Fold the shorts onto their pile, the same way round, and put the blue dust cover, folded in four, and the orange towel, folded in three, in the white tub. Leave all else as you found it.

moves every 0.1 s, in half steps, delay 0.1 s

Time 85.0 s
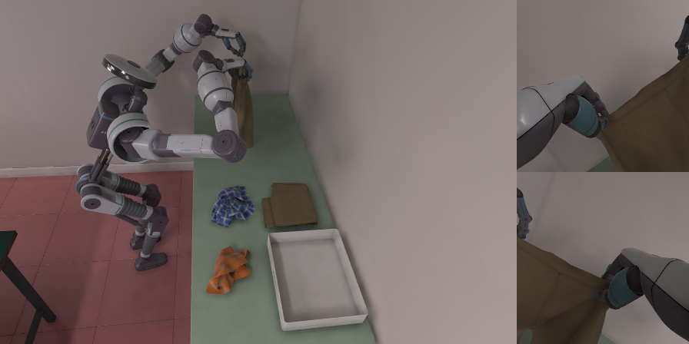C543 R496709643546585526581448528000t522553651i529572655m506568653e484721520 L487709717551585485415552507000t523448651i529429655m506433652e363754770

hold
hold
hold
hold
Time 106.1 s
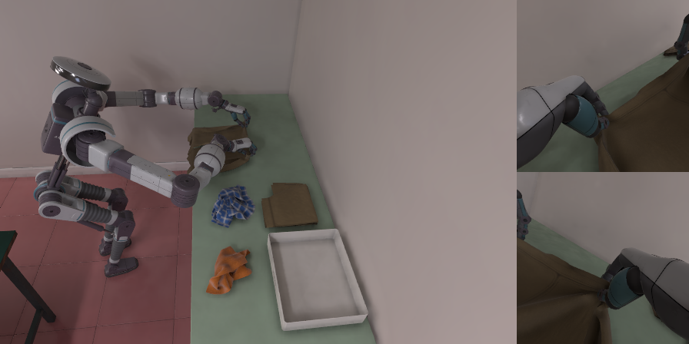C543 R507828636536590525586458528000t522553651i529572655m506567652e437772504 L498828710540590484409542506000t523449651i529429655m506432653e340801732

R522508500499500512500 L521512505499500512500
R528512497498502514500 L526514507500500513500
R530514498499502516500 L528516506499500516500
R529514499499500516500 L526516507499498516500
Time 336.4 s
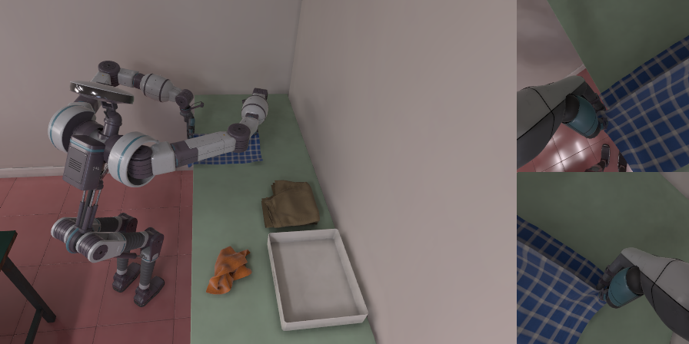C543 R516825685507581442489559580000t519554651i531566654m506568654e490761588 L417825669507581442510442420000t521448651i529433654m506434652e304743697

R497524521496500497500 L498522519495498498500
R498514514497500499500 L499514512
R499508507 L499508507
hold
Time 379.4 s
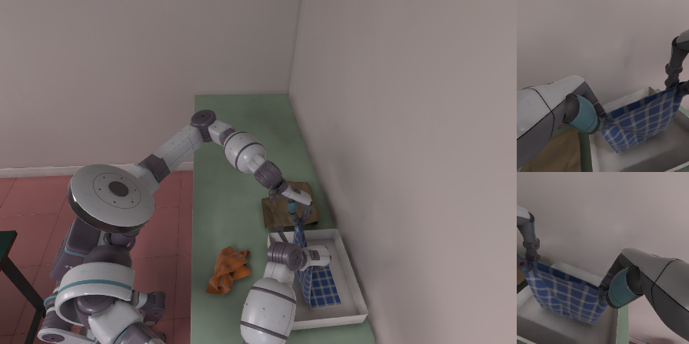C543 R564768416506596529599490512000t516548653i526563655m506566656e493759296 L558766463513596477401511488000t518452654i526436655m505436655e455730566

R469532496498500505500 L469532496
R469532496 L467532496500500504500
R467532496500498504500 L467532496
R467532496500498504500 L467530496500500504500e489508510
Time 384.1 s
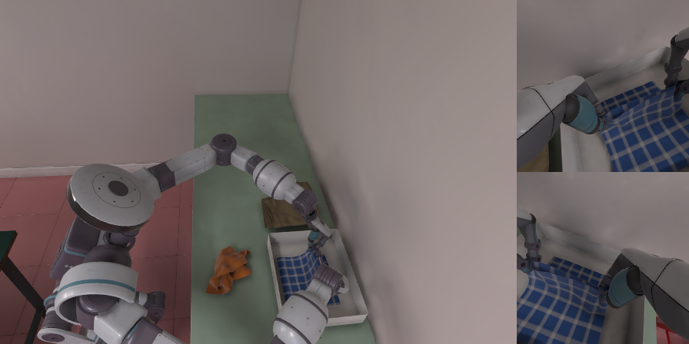C543 R588818417472593525596526511000t516548653i526563655m506566656e502776314 L582816465478594474404474488000t518452654i526436655m505436655e476749548

R524532504499500503500 L526534503500500504500e518510478
R523534502500500504500 L523534502500500504500
R523534502500502504500 L524532504499500503500
R520532504499502503500 L521532501499500503500
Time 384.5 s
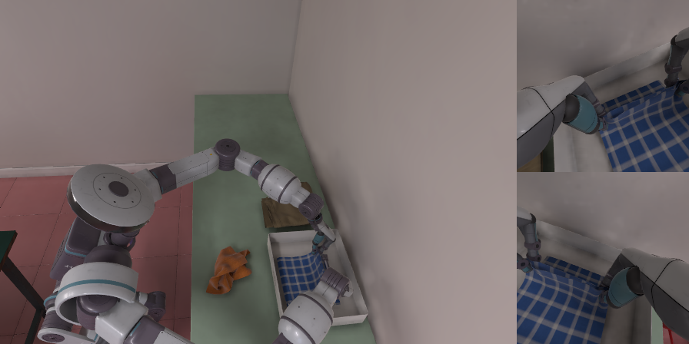C543 R593825418469592525595529511000t516548653i526563655m506566656e504777319 L588823466475593473405471489000t518452654i526436655m505436655e480752543

R514528502 L517530503
R512524501 L513524503501500502500
R507518501500500500500 L507516501
L504508500
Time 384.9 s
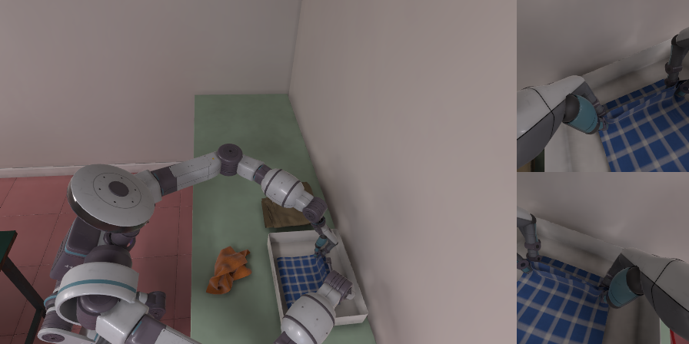C543 R596831419468591525595530510000t516548653i526563655m506566656e505780323 L591829466473592473405469490000t518452654i526436655m505436655e483756540

hold
hold
hold
hold
hold
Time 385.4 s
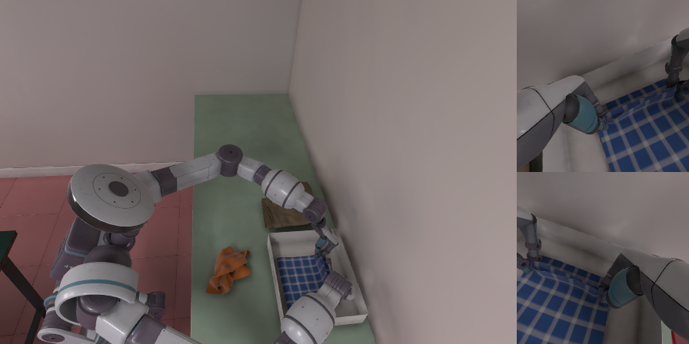C543 R596831418468591525595530510000t516548653i526563655m506566656e505780323 L591830466473592473405469489000t518452654i526436655m505436655e483757539

hold
R507502501 L505502502
R513504503498498501500 L513504503
R513504503 L513504503497498499500
R510504502498498501500i503481492 L509502500
R503500501t508520493i503486495m500492495 Lt505478492i503515495m501505497
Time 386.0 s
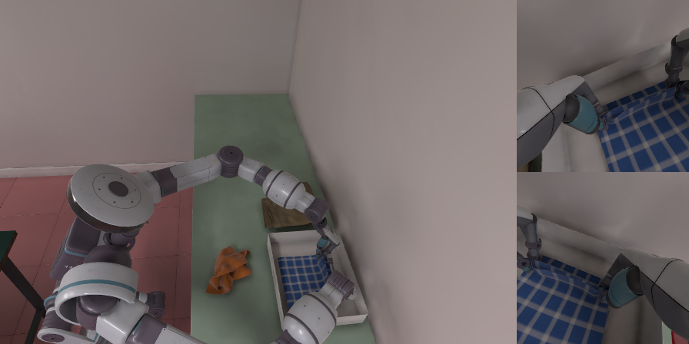C543 R598832419467591524594531511000t516548653i526563655m506566656e505780325 L593830467473592472405469489000t518452654i526436655m505436655e484758538

Rt506510498i504494498m500496497 L497498499t504487496i503508497m501503498
R496498497501500497500t506499500i502505500m500503498 L496498500t503498499i502495501m500497500
R496498500t505502500i501506501m500500499 L497498499501500497500t502495499i501496501m500499500
Rt505499500i501506499m500503499 L497498499t503497498i501494499m500496500
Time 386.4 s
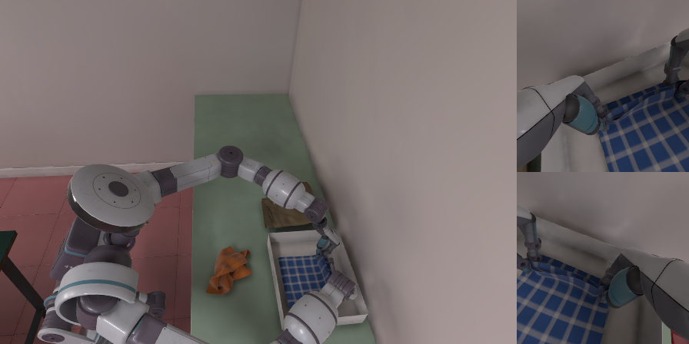C543 R598832419468592524595531511000t517548653i530565655m506567655e506780326 L593830467474592472405470489000t519454655i529437655m506436654e484758538

R498498501501500497500t503500500i501502499m500501500 Lt503494498i501494500m500499500
R503498501501500493500t501495500i500504499m500505500 L503498501500500496500t503498498i501494497m500496500
R509500500502500490500t500498500i500501500m500502500 L510498502501500488500m500498500
R516500501503500487500t499495500i500503500m500504500e498498492 L517498503502500486500t501505499i500494497m500495500e496494506
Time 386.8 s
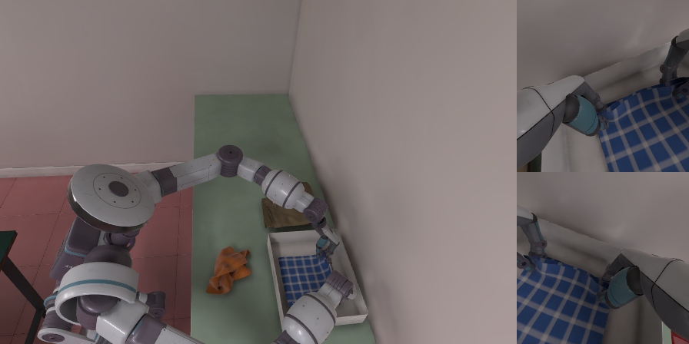C543 R598831419470592524595528511003t522547653i530570654m506569655e505781324 L593830466476593472405472489000t522450653i530430655m506433654e483758539

R521498501502500486500t499498500i500501500m500502500 L519500502502500486500t500506500i500496499
R516492501502500486500t499495500i500504500m500505500 L516496501502500486500t499508501i499496501m500494500
R507490501502500486500t500499500i500501500m500501500 L507492501503500487500t499507501i499498502m500495500
R503480501503500487500t500496500i500504500m500504500 L503478501501500488500t499508501i499496502m500493500
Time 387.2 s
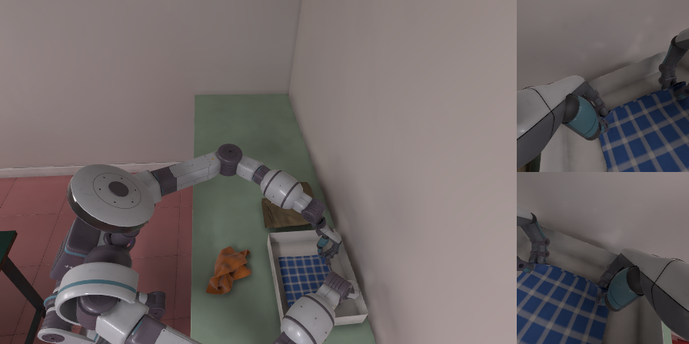C543 R602831419479595525598518512010t521543653i530573654m506574654e504780323 L597830467486595474402482489010t522456652i530424653m506427654e482757540

R501468502501500488500t500499500i500502500m500501500 L500466500501500488500t500504500i500499501m500497500
R500462500502500490500t500495500i500505500m500504500 L500462500501498488500t500505500i500496500m500495500
R500462500502500490500t500498500i500501500m500501500 L500464500500500491500t500502500i500499500m500499500e492476511
R499468498t500496500i500504500m500504500 L498466501500500496500t500504500i500496500m500496500e495478507
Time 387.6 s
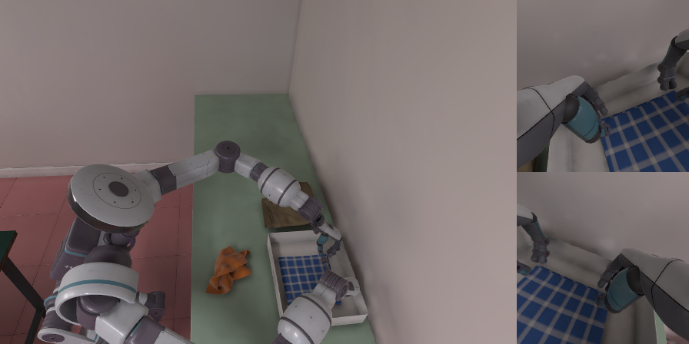C543 R603825419488596526599509512017t521539653i530577654m506577654e503779319 L598823467495597475401491488022t521463653i530421654m506421654e480755544

R497470499501500497500t500499500i500501500m500502500 L497468499501500497500t500502500i500498500m500498500
R496472500501500497500t500496500i500504500m500505500 L495472498501500497500t500503500i500497500m500497500
R494470501t500498500i500501500m500501500 L496470500501500497500
R491470500499500498500t500496500i500504500m500503500 L493470499501500497500
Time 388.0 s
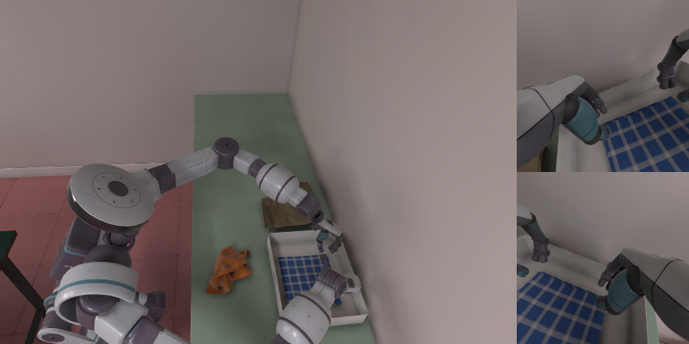C543 R603818419491596527599506512024t521536653i530580654m506581654e503777317 L598816467498597475401494488029t521466653i530417654m506417654e479751545

R492470497499500498500t500499500i500501500m500501500 L490470498t500502500i500499500m500499500
R490470498501500497500t500497500i500503500m500503500 L488472499499500498500t500501500m500499500
R487470497t500499500i500501500m500501500e497484486 L487472497499500498500t500502500i500499500m500498500
R486472498501500497500t500497500i500502500m500502500 L487472497501500497500i500499500e493480508
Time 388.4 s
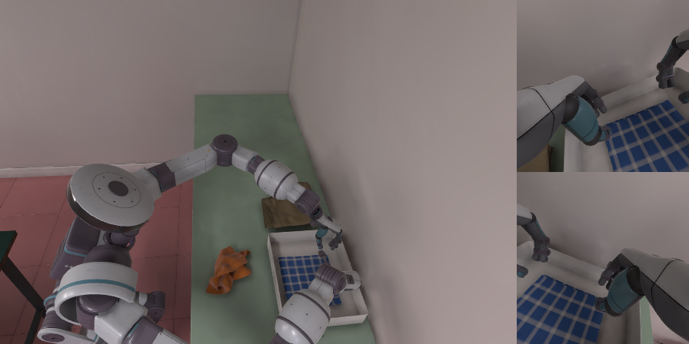C543 R601811419493596527599504512030t521533653i530583654m506583655e502775316 L596810467500597475401496488032t521468653i530416654m506416654e477749547

R484470499t501498500 L486470498501500497500i500498500
R483472497499500498500i500502500m500502500 L484470499m500499500
R481472498499500498500t500499500 L481472498499500498500t500501500m500499500
R481474498t500499500 L482474496
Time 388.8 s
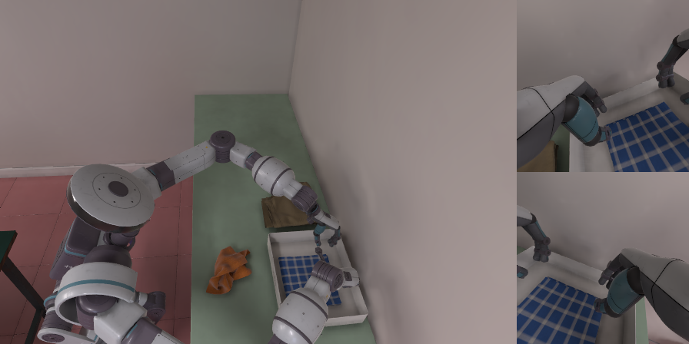C543 R598805419495596527599502512034t521531653i530585654m506585655e502772313 L593804467501597476401498488035t521469653i530414654m506414654e475745550

R483478497502500499500m500501500 L483478497501500497500
R487484497 L486484498
R490488498499498498500 L490488498
L496494500
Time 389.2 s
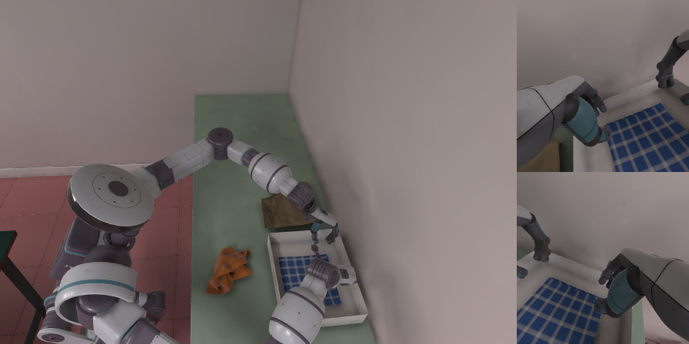C543 R594800418496596528599501512036t521530653i530586654m506587655e500771310 L589799466503597476401500487036t521470653i530414654m506414654e473743552

R500500500500500500500
R500502500
hold
B499501500
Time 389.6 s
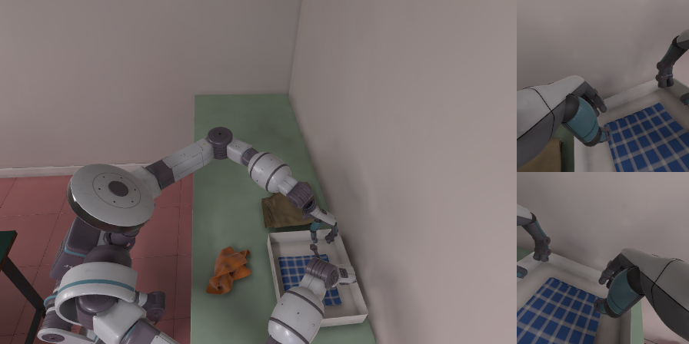C543 R594799418497596527599500512036t521530653i530586654m506587655e500771310 L588798466503597476401500488036t521470653i530414654m506414654e472743552

B492503500
B480507500
B466512500
B454516500
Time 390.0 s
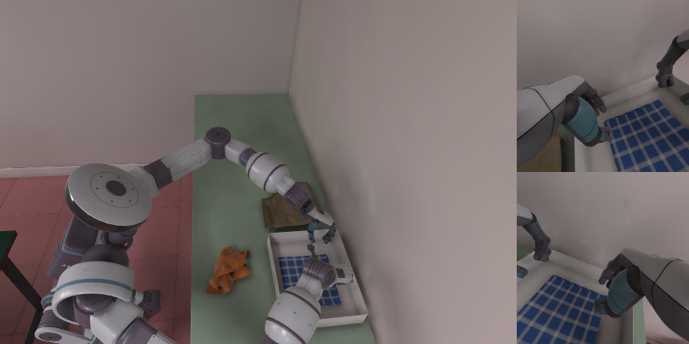C543 R589801419496596527599501512036t521530653i530586654m506587655e496771311 L584799467502597476401499488036t521470653i530414654m506414654e469743553

B447519500
B445520500
B448519500
B454517500
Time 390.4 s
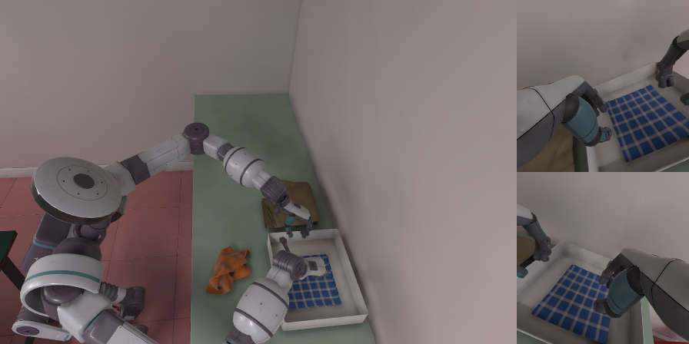C543 R564799425497596527599500512036t521530653i530586654m506587655e474770316 L559798473503597476401500488036t521470653i530414654m506414654e446743558

B464513499
B478508499
L505504497 B492503500
hold
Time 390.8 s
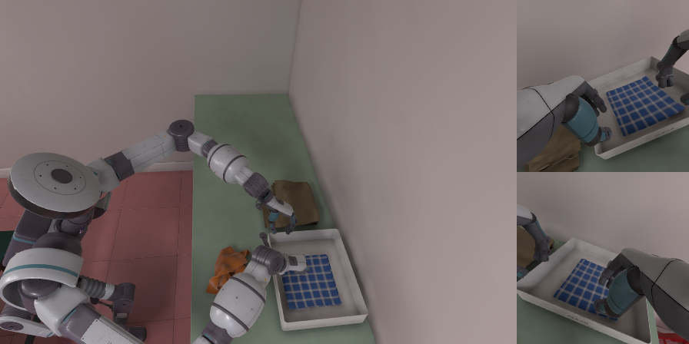C543 R549798428497596527599499512036t521530653i530586654m506587655e457771319 L544797476504597476401501488036t521470653i530414654m506414654e430743562

hold
hold
hold
hold
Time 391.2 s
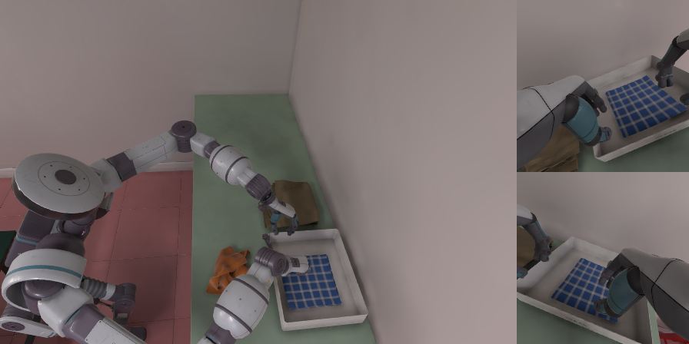C543 R551800428496596527599500512036t521530653i530586654m506587655e458771320 L546798476503597476401500488036t521470653i530414654m506414654e430743562

hold
hold
hold
hold
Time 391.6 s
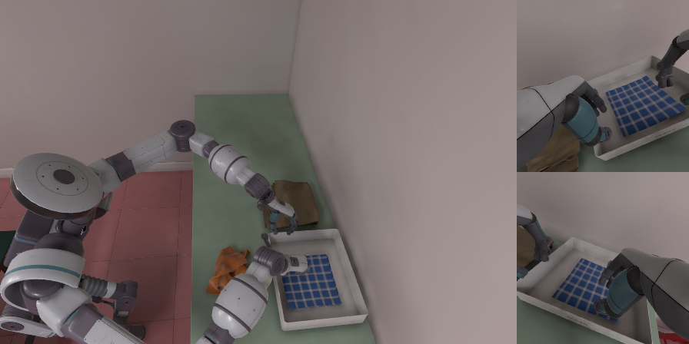C543 R551800428497596527599500512036t521530653i530586654m506587655e457771320 L546798476503597476401500488036t521470653i530414654m506414654e430743562

R486496494497498499500t500499500i500501500 L486496503503502501500t501501500i500499500m500499500
R473492487496496500500 L470492506
R461488479494494501500 L454488510505504502500
R449484474492494502500t500499500i499501500m500501500 L442486514508508503500t500501500i500499500m500499500
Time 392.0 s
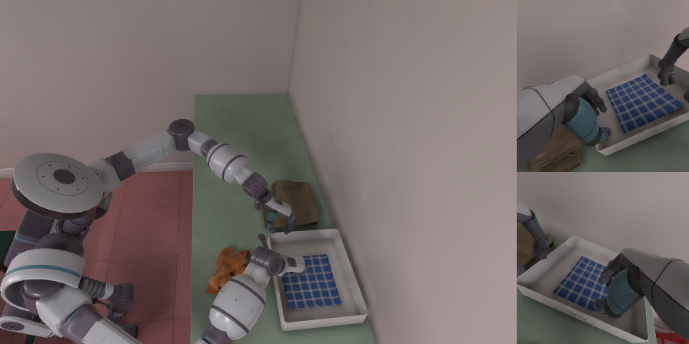C543 R547799426496597525599500514037t521529653i530587654m506587655e456770318 L541797477502597477401500489038t522471653i530413654m506413654e428742564

R437482469489492501500 L431484514509510504500e466480530
R432480467487490502500t500498500i500501500m500501500 L426484517509508504500t500501500e462478532
R430480463487490502500t500499500m500501500e474478457 L421482517510508506500e459480534
R430480463487492502500t500499500i500501500m500501500e476474461 L421482517510510506500t500502500i500499500m500499500e461482533
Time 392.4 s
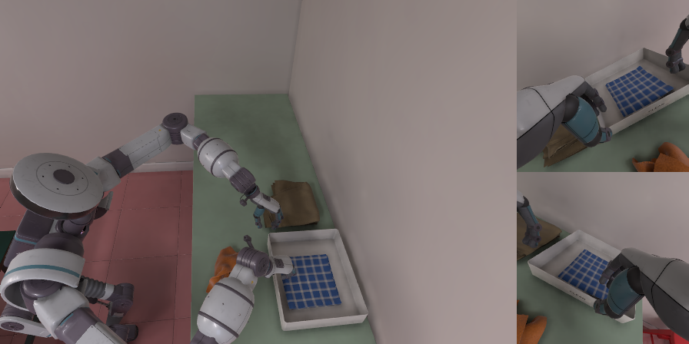C543 R533795419495598517598502520039t521528653i530588654m506588655e452767310 L526794480500599484400499495039t521472653i530412654m506412654e420739571

R431478465487490502500e474476462 L423482516510510506500e459482530
R429482466488490504500t500499500i500501500m500501500e472482462 L421484517510510506500i500499500e456484529
R430480463488490504500e474478466 L421482517512510505500
R430480463486490503500t500499500i500501500m500501500 L421482517510510506500i500499500m500499500
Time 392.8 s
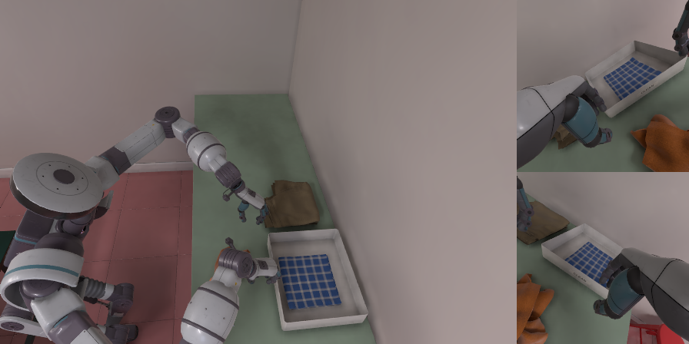C543 R518791411494599508596504526041t521527653i530589654m506589655e445763301 L509790484496600492400496502042t521473653i530411654m506411654e411736578

R436480467487492502500 L428486516510508506500
R444482472490492503500 L438486515510508506500
R457488477493494504500 L452490511507506505500e477488512
R470492484495496503500 L466492508504504504500e480488510
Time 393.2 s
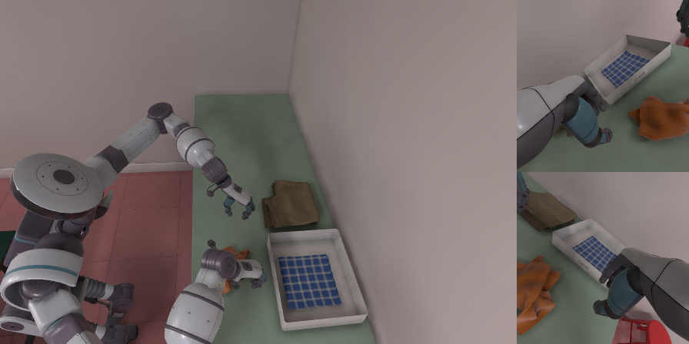C543 R505787404493600499595507532042t521527653i530590655m506590655e440760294 L494787488493600499401493507043t521473653i530410654m505410655e403734583

R485496492496498502500 L482496505
hold
hold
hold
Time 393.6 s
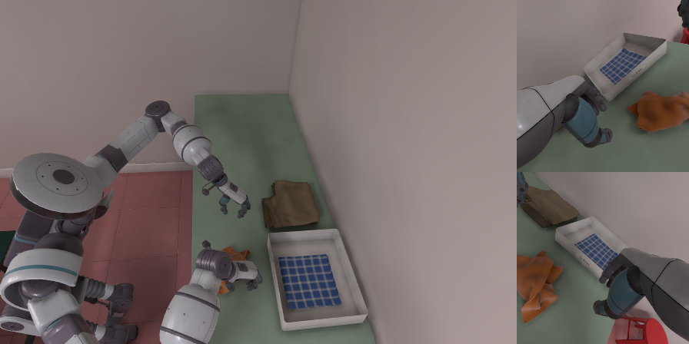C543 R502786402492600497594508533042t521527653i530590655m506590655e438758292 L491786489492600501401491508043t521473653i530410654m505410655e400733585

R497500495 L506502490502504504500
R496500488 L512502479501508506500
R495502480 L520506468503512510500
R492504475500502500500 L528510461504516512500
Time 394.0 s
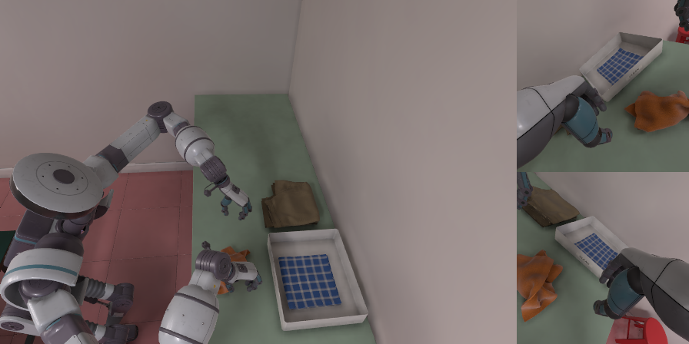C543 R501786401492600497594508533042t521527653i530590655m506590655e437758291 L492787486488599502401488512043t521473653i530410654m505410655e403732583

R490504471 L531514455504518513500i500501500m500501500
R488506472501502497500 L531518451504520516500e563490451
R487508473 L530522449504522516500t500497500i500502500
R485510474 L529526450505522515500t500500501i500501500
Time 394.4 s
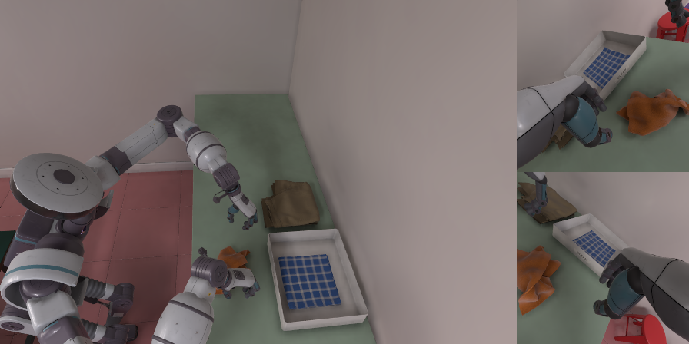C543 R499788395493600498595507531042t521527653i530590655m506590655e432759286 L499790477477597508406476525042t521473653i530411654m506411654e415731574

R484512477500502500500 L525530452505520515500t500498500i500501500m500501500
R483514479501502497500 L521532453504520516500t500501500
R481514480501502497500 L520532454504520516500t500499500
R479514484 L517534453506520517500e553508440
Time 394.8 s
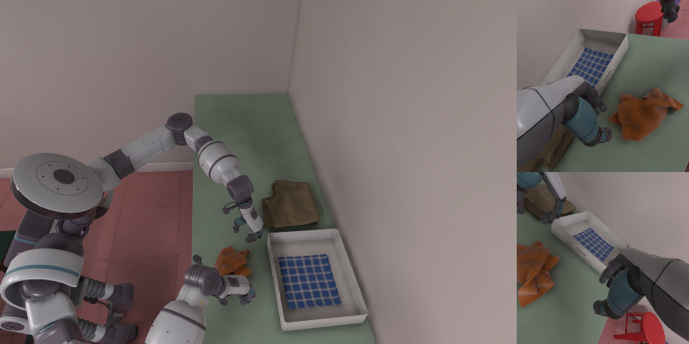C543 R495790390495600498595506530042t521527653i530590655m506590655e426759281 L503796466467593515415464538040t521472653i530412654m506412654e428733562

R478516487501502497500 L515538454508520516500e553508436
R478520487501504497500e471498479 L512544453510520515500e551512436
R476526488501504497500 L511552454512520514500m500501500e550520430
R474526488503502496500 L513552455512520514500i500501500e546520430
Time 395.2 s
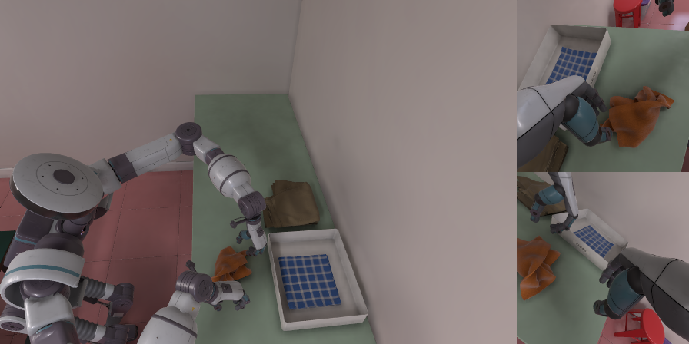C543 R491794387496600499596504528042t521527653i530590655m506590655e420760277 L506805457459587527427451548039t522471653i530412654m506412654e440736548

R473528491501502497500 L510558462509518513500e541526435
R476526492501502497500 L507550465508514512500
R482522496501502497500 L505540475507512510500
R486514498 L503530483505508506500
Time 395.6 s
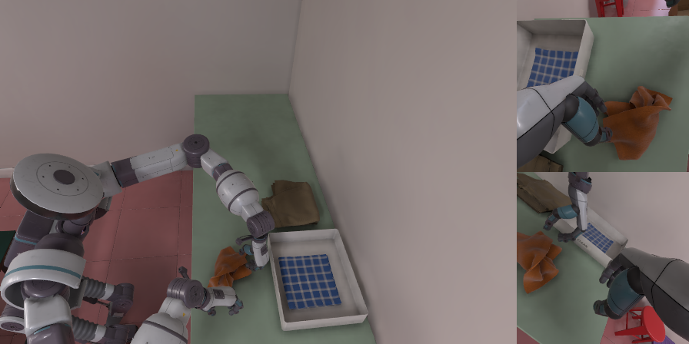C543 R485800385499600499596501527042t521527653i530590655m506590655e414761274 L508816449454580538439440552038t522471653i530413654m506413654e449741534

R491506500 L500516491503504501500
R496502500500500500500
L501500502
L501500502500500500500
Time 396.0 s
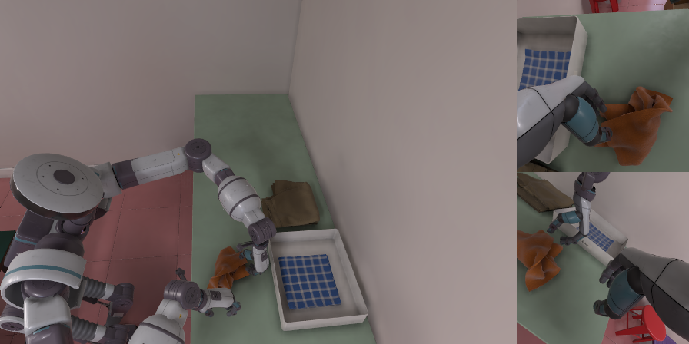C543 R484801385500600500596501526042t521527653i530590655m506590655e412761273 L508819447454579541441438553038t522471653i530413654m506413654e451743529

Lt500502500i500498500m500498500
L497510499502502504500
L496518500506502508500
L494522501509502509500t500502500i500497500m500497500
